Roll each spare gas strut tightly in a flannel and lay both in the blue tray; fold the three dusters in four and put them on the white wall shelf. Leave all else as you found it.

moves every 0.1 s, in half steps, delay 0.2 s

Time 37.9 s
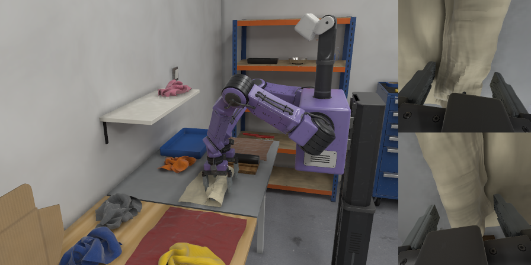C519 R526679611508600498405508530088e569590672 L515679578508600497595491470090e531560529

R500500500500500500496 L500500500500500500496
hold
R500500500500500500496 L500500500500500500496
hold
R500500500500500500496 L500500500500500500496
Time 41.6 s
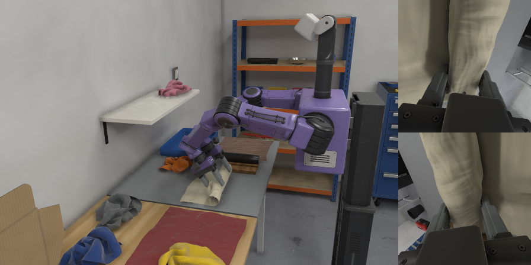C519 R525675612554583484421556524052e562599660 L514675578554583483579444476050e523581532

hold
hold
R502498499500500500500
hold
R500498500
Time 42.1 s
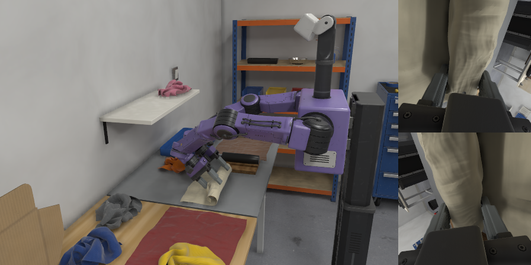C519 R524675612568571480433571521052e559604652 L513675578568571480567429479050e523591536

hold
hold
hold
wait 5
R500502500502500506500 L500502500502502506500
R496506501503500510500 L498506501503502510500
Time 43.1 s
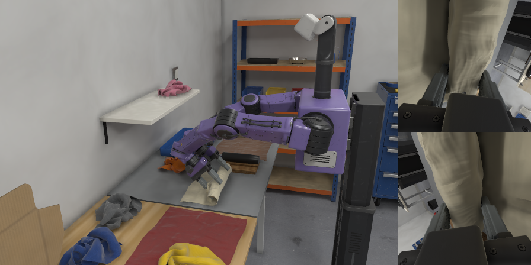C519 R524675612568571480432571521052e559604652 L513675579568571480568429479050e523591536

R496510501504500513500 L496510501504502513500
R496512501505500515500 L496510501504500513500
R496512501505502515500 L496510501505500515500
R494510502504502513500 L496510501506500513500
R496506501503502510500 L498506501505500509500
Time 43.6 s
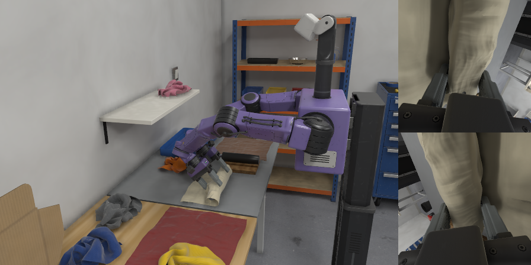C519 R523677612562577482427564523051e560603654 L512677579562576481573435477050e523589535

hold
hold
hold
R498500501500500500500
hold
